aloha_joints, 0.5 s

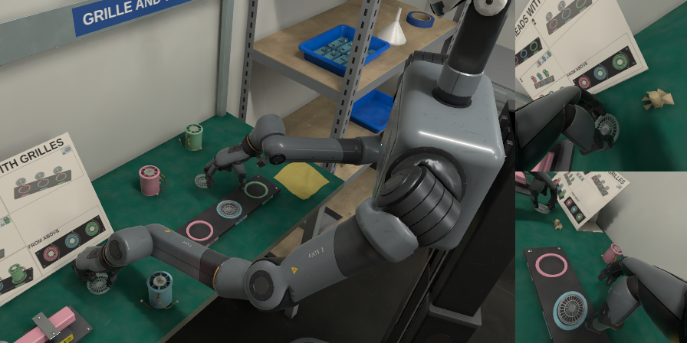R joints -6 23 -24 112 6 -61 25, 498 -191 90, -1 5 -100, 99 11 -1, 72, tips 17 3 124, 28 91 125, 6 91 125, -13 40 67. L joints 34 16 -35 51 15 -39 30, 697 179 23, 2 1 -100, -100 9 -2, 39, tips 17 -19 124, 26 -73 125, 6 -77 125, -13 -41 62. Torso joints 791. Camera 221 815 1042, 14 -75 -65, -96 -27 10
[0.597, 0.279, -0.608, 0.887, 0.258, -0.675, 0.520, 0.41, 0.017, -0.019, 0.124, 0.026, -0.073, 0.125, 0.006, -0.077, 0.125, -0.013, -0.041, 0.062, -0.104, 0.403, -0.419, 1.948, 0.111, -1.070, 0.440, 0.75, 0.017, 0.003, 0.124, 0.028, 0.091, 0.125, 0.006, 0.091, 0.125, -0.013, 0.040, 0.067, 0.791]

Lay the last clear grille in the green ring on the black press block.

[0.572, 0.351, -0.606, 1.077, 0.283, -0.805, 0.535, 0.26, 0.018, -0.032, 0.122, 0.026, -0.068, 0.123, 0.006, -0.068, 0.123, -0.013, -0.042, 0.061, 0.049, 0.379, -0.329, 1.672, 0.072, -0.995, 0.503, 0.85, 0.017, -0.002, 0.124, 0.028, 0.095, 0.125, 0.006, 0.096, 0.125, -0.013, 0.041, 0.067, 0.792]
